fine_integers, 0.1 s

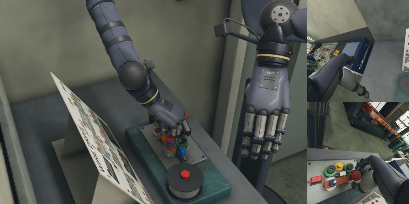R 307 -277 1003, 0 0 -100, 0 100 0, 40, tips 14 19 124, 24 75 126, 6 74 125, -10 41 65, -22 40 59. L 503 -78 1239, 0 0 -100, -100 0 0, 96, tips 15 12 123, 21 -106 124, 4 -106 125, -13 -107 122, -28 -104 102. Camera 1074 -126 1739, -76 -20 -62, -26 97 0
30674,-27741,100269,-54,31379,-57,4000,1431,1947,12434,2406,7453,12573,598,7440,12508,-989,4087,6487,-2177,3959,5865,50286,-7799,123875,-22216,22212,7,9600,1505,1196,12310,2112,-10564,12424,398,-10617,12530,-1256,-10692,12153,-2816,-10436,10223

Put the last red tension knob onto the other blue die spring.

30683,-27764,100296,-62,31379,-54,3959,1521,1931,12437,2406,7442,12575,618,7475,12498,-989,4064,6606,-2086,3863,5993,50287,-7793,123877,-22215,22214,4,9600,1503,1195,12310,2112,-10563,12425,398,-10616,12531,-1257,-10692,12153,-2817,-10435,10223
